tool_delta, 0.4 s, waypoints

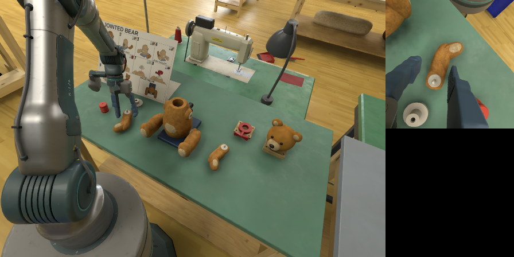R -282 645 627, 1 93 -37, -100 0 -2, 59. Base. Camera 1551, 5 75 66, 100 -6 0

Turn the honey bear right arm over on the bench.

R500496526500500500496 B500500500
